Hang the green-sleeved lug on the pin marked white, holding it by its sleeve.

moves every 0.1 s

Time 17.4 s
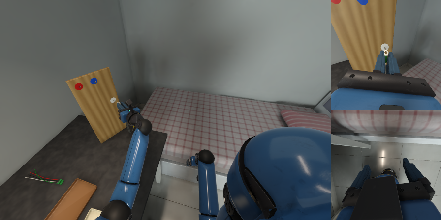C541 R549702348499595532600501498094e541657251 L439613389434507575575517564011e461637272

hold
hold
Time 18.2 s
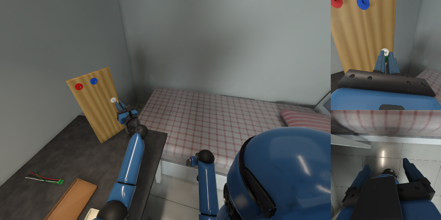C541 R549702348499595532600501498094e541657250 L434614394437483576574517565011e458638271

L493502508506502506500
L494502507503502503500
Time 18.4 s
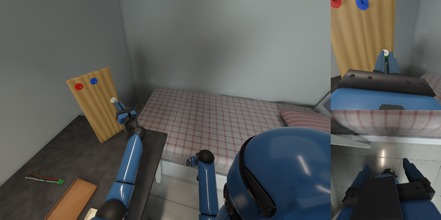C541 R549702348499595532600501498094e541657250 L433614395439478576574518565011e457637272

L495503505502501501500
L496504503501500501500
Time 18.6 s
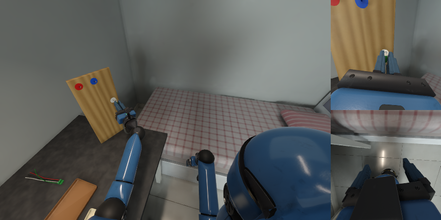C541 R549702348499595532600501498094e541657250 L432615396440477576575517564011e456637273

L497504502501500501500
L497504502502500502500
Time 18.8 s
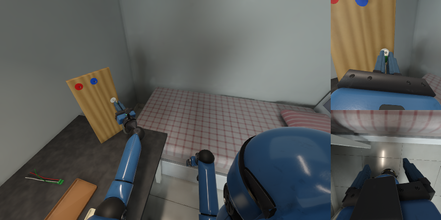C541 R549702348499595532600501498094e541657251 L431616397440475576574518564011e456636273

L497504502502500502500
L498503502502501502500
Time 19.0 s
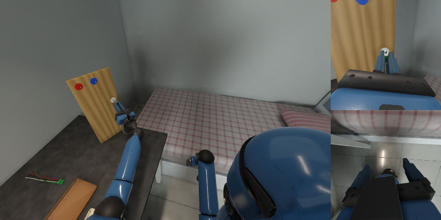C541 R549702348499595532600501498094e541657250 L430617397440473576574518565011e456636274

L498503502502501502500
L498503502502500502500
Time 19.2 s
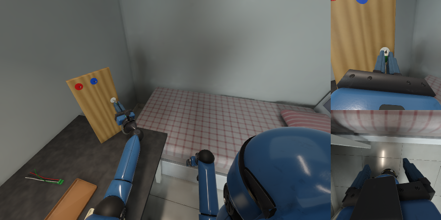C541 R549702348499595532600501498094e541657251 L430618398441471576574518564011e455636274

L497503503502500501500
L497502503502501501500
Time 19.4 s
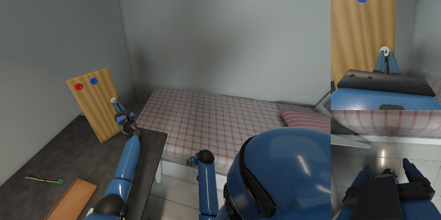C541 R549702348499595532600501498094e541657251 L429618399442469575574518565011e455635275

L496501503
L496501502501500501500
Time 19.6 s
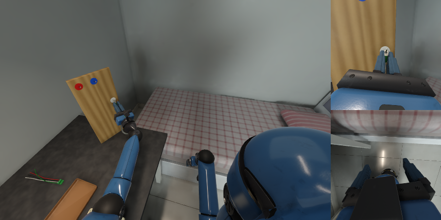C541 R549702348499595532600501498094e541657250 L428619399442468575574518564011e455634275

L498500501
hold
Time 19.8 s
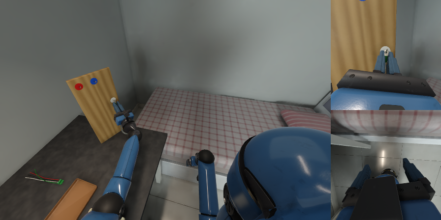C541 R549702348499595532600501498094e541657251 L428619400443467575574518565011e454634276

hold
hold
L500500500500500500526
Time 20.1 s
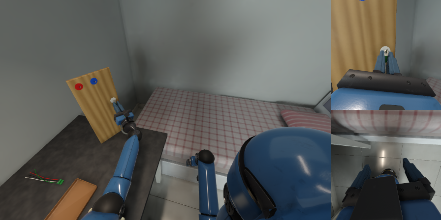C541 R549702348499595532600501498094e541657251 L428619400443467575574518565011e454634276

hold
hold
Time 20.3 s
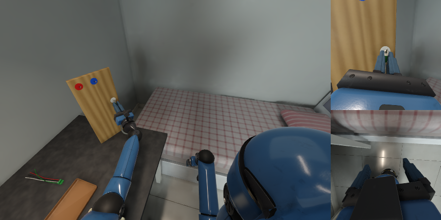C541 R549702348499595532600501498094e541657251 L428619400443467575574518565011e454634276

hold
hold
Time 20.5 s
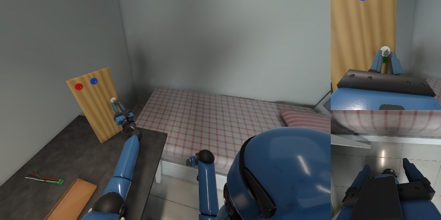C541 R549702348499595532600501498094e541657251 L428619400443467575574518565031e454634276

hold
hold
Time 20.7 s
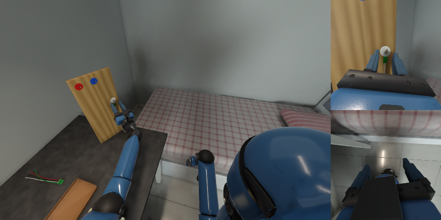C541 R549702348499595532600501498094e541657250 L428619400443467575574518565037e454634276

hold
L504498497499500499508
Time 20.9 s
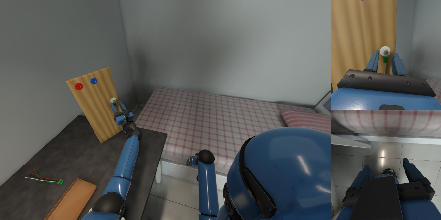C541 R549702348499595532600501498094e541657251 L428619400443467575574518565037e454634276

L510497491498500498500
L518496483496499497523
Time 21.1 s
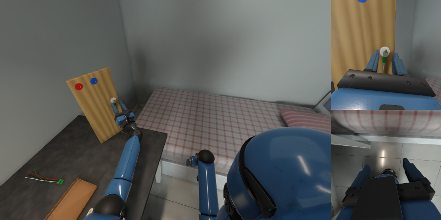C541 R549702348499595532600501498094e541657250 L430618398442469576575518564041e455636274

L524494477494498495500
L527492475494498494510
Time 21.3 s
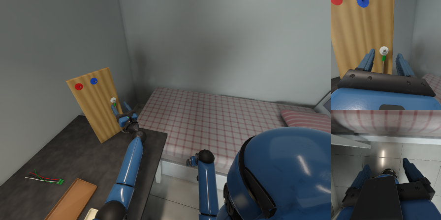C541 R549702348499595532600501498094e541657250 L434618394441473576574518564060e458639270

L527493476494498495500
L522495480494499496500
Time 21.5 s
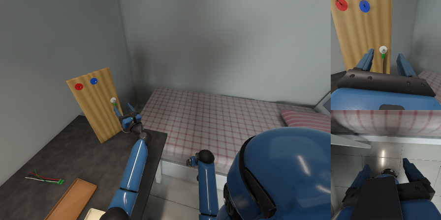C541 R549702348499595532600501498094e541657251 L440616389439480576574517565066e460641266

L516496485496499496500
L510497490498499497500
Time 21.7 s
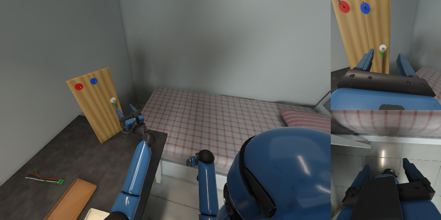C541 R549702348499595532600501498094e541657251 L445615384437486577575518564066e462642264

hold
hold
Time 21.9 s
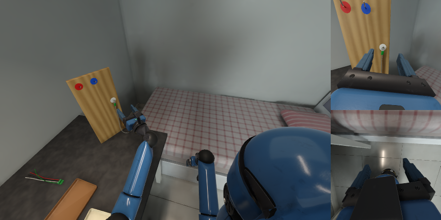C541 R549702348499595532600501498094e541657251 L446614383437487577575517564066e462642264

L500499500
hold
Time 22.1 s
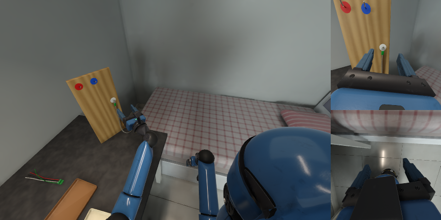C541 R549702348499595532600501498094e541657250 L446614383437487576574517564066e462642264

hold
hold
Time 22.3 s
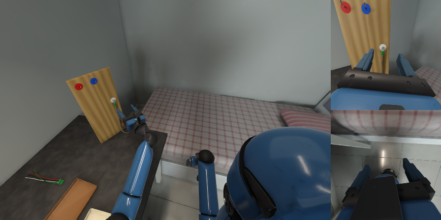C541 R549702348499595532600501498094e541657251 L446614383437487576574517564066e462642264

hold
hold
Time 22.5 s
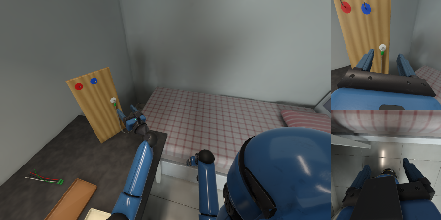C541 R549702348499595532600501498094e541657251 L446614383437487576574517564066e462642264

hold
hold
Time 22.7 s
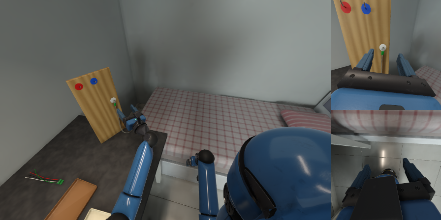C541 R549702348499595532600501498094e541657250 L446614383437487576574517564066e462642264

hold
hold
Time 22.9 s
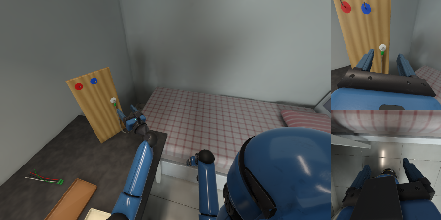C541 R549702348499595532600501498094e541657251 L446614383437487576574517564066e462642264

hold
hold
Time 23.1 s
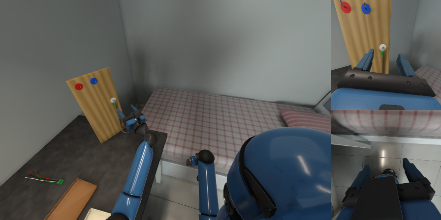C541 R549702348499595532600501498094e541657251 L446614383437487576574517564066e462642264

hold
hold
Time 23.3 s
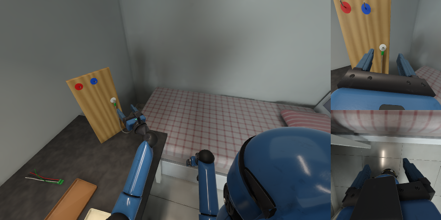C541 R549702348499595532600501498094e541657251 L446614383437487576574517564066e462642264

done
